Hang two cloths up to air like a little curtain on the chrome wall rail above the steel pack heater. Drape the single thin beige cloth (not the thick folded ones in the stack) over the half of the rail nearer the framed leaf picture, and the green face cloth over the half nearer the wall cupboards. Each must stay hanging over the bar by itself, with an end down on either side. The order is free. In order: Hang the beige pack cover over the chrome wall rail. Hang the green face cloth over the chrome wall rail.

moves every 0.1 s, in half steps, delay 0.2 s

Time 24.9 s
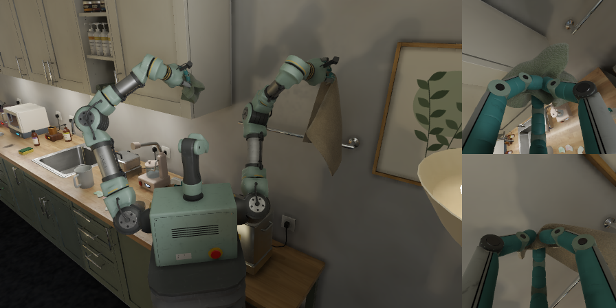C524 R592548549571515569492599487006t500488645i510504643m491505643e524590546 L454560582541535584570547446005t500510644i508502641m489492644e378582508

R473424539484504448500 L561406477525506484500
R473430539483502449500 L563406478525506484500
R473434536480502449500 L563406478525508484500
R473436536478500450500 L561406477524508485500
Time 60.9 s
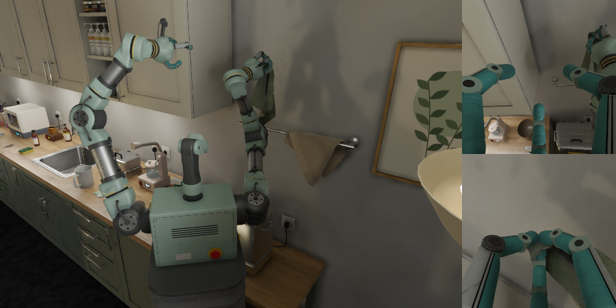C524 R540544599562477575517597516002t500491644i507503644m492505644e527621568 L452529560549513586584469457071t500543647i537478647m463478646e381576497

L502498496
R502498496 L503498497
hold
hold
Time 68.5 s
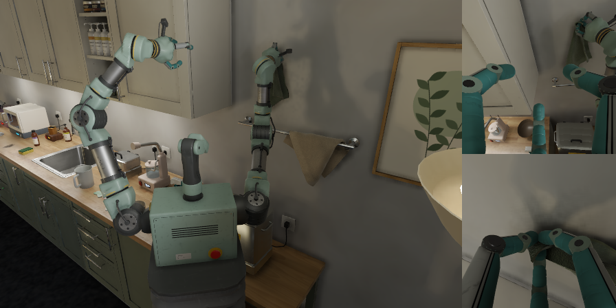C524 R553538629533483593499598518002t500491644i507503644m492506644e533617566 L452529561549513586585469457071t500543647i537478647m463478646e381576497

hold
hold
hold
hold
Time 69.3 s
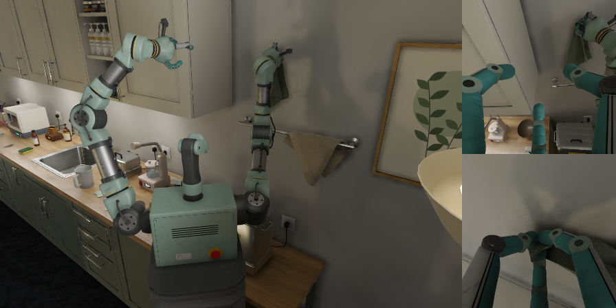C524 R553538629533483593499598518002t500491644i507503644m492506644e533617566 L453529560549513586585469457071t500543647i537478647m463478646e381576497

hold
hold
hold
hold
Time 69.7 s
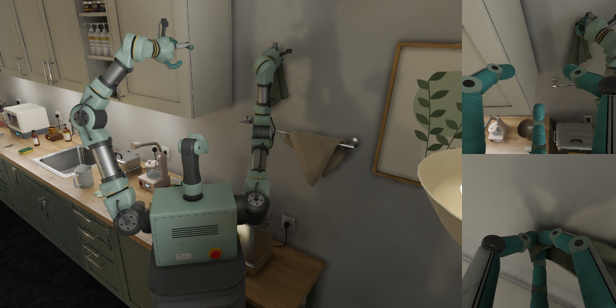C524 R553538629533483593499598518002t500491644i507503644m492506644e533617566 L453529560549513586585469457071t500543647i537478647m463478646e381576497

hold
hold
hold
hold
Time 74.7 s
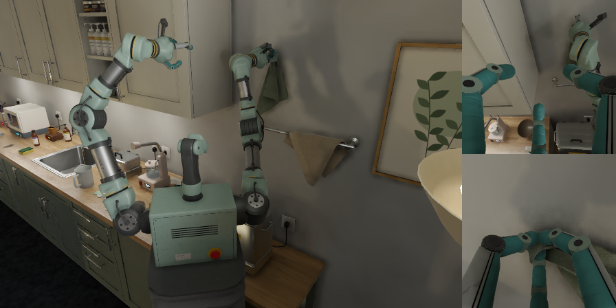C524 R550539632569489572518598498001t500491644i507502644m492505644e521610563 L452529560549513586584469457071t500543647i537478647m463478646e381576497

hold
R503518500
R501538502e516544525
R500558503
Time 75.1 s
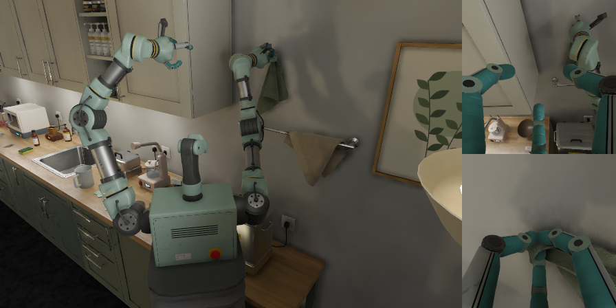C524 R550539632569489572518598498001t500491644i507502644m492505644e521610563 L452529560549513586584469457071t500543647i537478647m463478646e381576497

R498568504
R498578504500500503500
R496588501501502504500
R497606497501506507500
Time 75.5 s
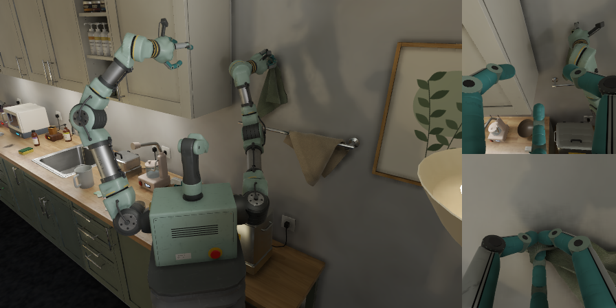C524 R550548633568489572518598498001t500491644i507502644m492505644e524617567 L453529560549513586585469457071t500543647i537478647m463478646e381575497

R499622496502510512500e519608531
R500634494502512514500
R500640494503514516500
R500644494503516516500
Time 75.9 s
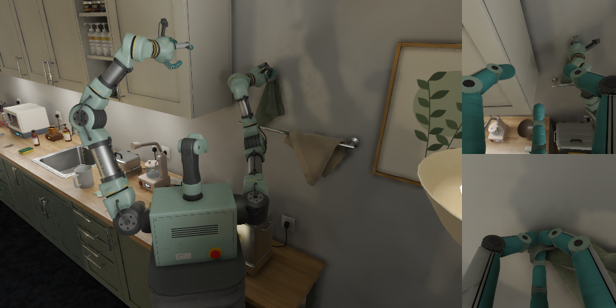C524 R549564633571491570515599498001t500491644i507502644m492505644e526632572 L452529560549513586585469457071t500543647i537478647m463478646e381575497

R499644493503516516500e500614513
R499642493501516517500e501610504
R499634490503514516500
R501614492502512514500
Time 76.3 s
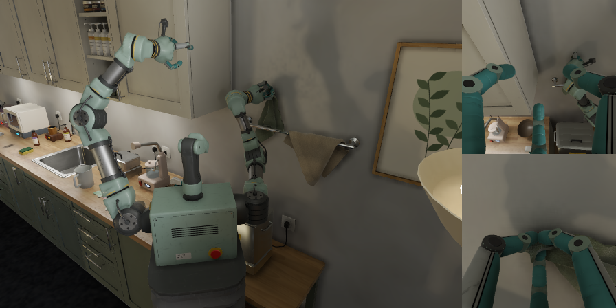C524 R549586632576496564507600499001t500491644i507502644m492505644e528649575 L453529561549513586585469457071t500543647i537478647m463478646e381575497

R499590493502510512500
R500556494
hold
R499508496500502503500
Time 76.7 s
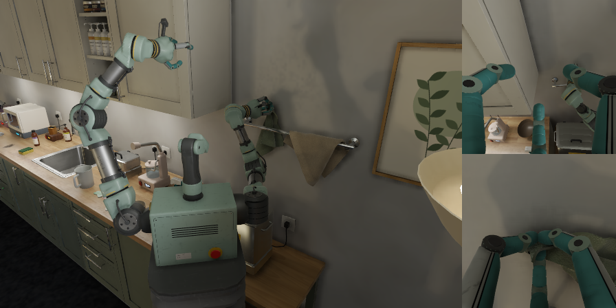C524 R549603632580500560500600500001t500491644i507502644m492505644e528664575 L453529560549513586585469457071t500543647i537478647m463478646e381575497

hold
hold
hold
hold
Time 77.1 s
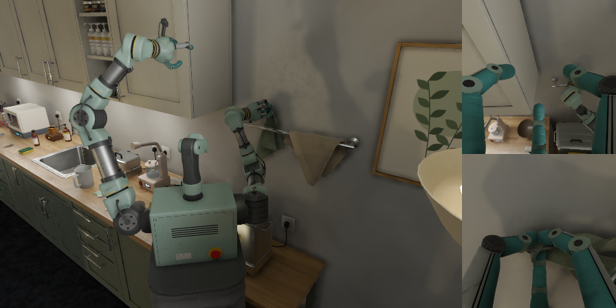C524 R549607632581502559498600500001t500491644i507502644m492505644e527667575 L453529560549513586585469457071t500543647i537478647m463478646e381575497

hold
hold
R500496497
hold
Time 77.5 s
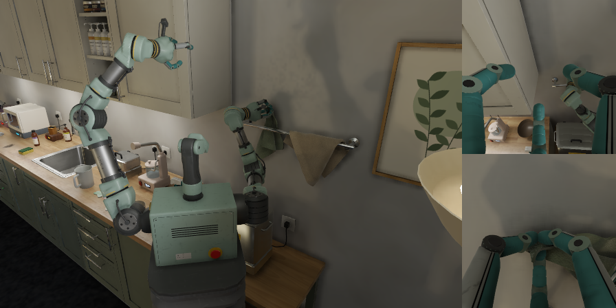C524 R549607632581502559498600500001t500491644i507502644m492505644e527667575 L453529560549513586585469457071t500543647i537478647m463478646e381575497

hold
hold
R500498497
hold
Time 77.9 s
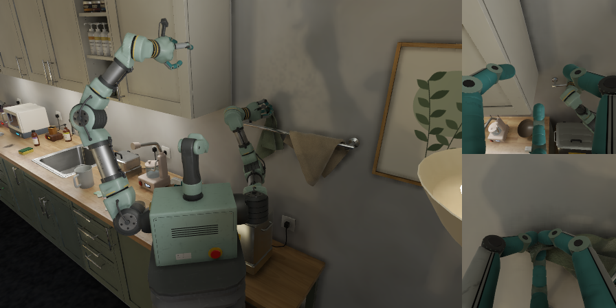C524 R549606632581502559498600500001t500491644i507502644m492505644e527667575 L453529560549513586585469457071t500543647i537478647m463478646e381575497

hold
hold
hold
hold
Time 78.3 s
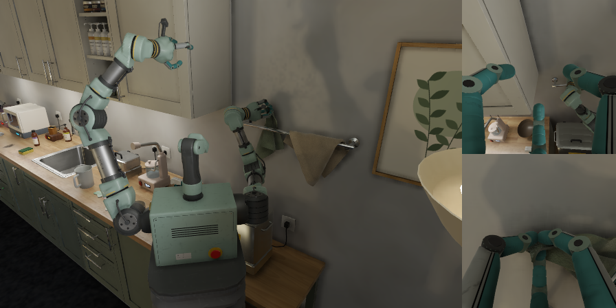C524 R549606632581502559498600500001t500491644i507502644m492505644e527667575 L453529560549513586585469457071t500543647i537478647m463478646e381575497

hold
hold
R486502478503498495500
R472510458505494490500
R458518438507490486500
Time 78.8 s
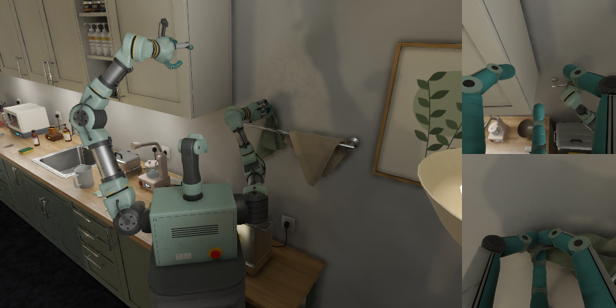C524 R549607632581502559498600500001t500491644i507502644m492505644e527667575 L453529560549513586585469457071t500543647i537478647m463478646e381575497

R452520428508486485500e491566489
R448524423509486482500e494570487
R447530422510484481500
R451542427512484480500
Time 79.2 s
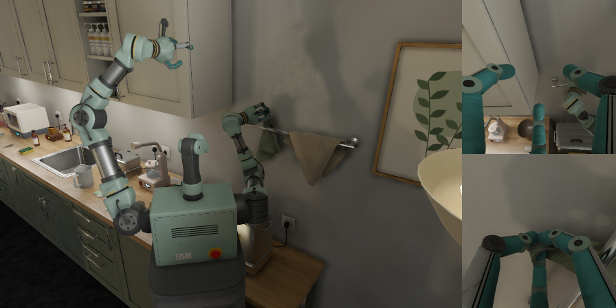C524 R545608627579497561502600502001t500491644i507502644m492505644e525674574 L453529561549513586585469457071t500543647i537478647m463478646e381575497

R456552433512484480500
R465566443510484478500
R471574454510482478500
R477580464510482478500
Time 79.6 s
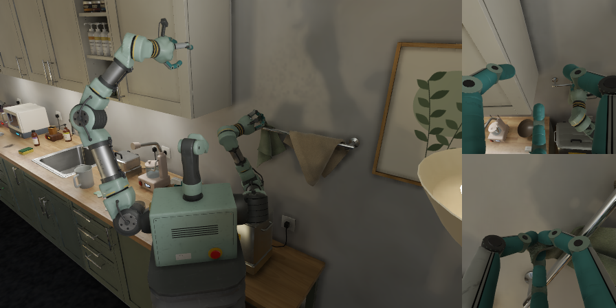C524 R536614614572484568513599509001t500491644i507502644m492505644e525686571 L452529560549513586584469457071t500543647i537478647m463478646e381576497

R485582473512484480500
R493582482509486482500
R499578493507488484500e600546444
R504572502505490488500e598532448
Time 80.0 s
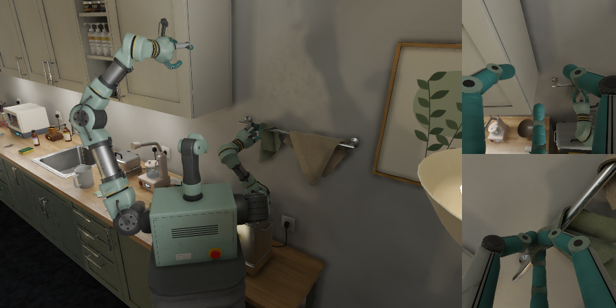C524 R533624609564474573522596515001t500491644i507502644m492505644e535699564 L452529560549513586584469457071t500543647i537478647m463478646e381576497

R508568506505490490500e592520451
R512564511505492490500
R513564512503492492500
R514562514503494492500
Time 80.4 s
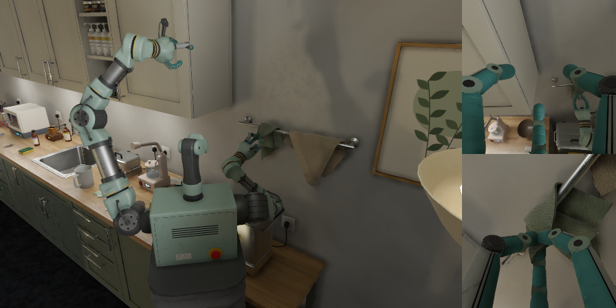C524 R532636608556465575529593521001t500491644i507502644m492505644e549706556 L453529560549513586585469457071t500543647i537478647m463478646e381576497

R513560515503494492500
R513560515503494492500
R512560514503492492500
R512558514503492492500
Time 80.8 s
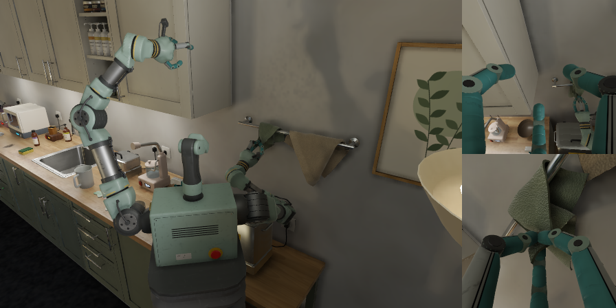C524 R534647611551461576533591525001t500491644i506502643m492505644e560708549 L453529560549513586585469457071t500543647i537478647m463478646e381576497

R512552511503494492500
R508534506
R504518502
hold
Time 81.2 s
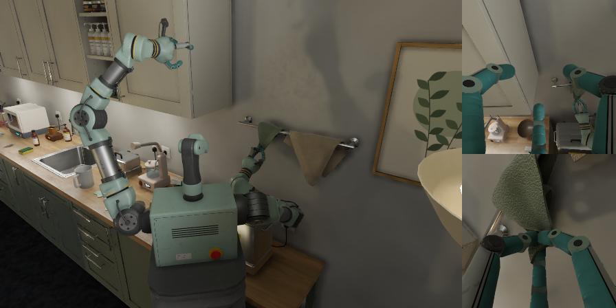C524 R536656614547457577536589528001t500491644i506502643m492505644e568708543 L453529560549513586585469457071t500543647i537478647m463478646e381576497

hold
R497498497
hold
hold
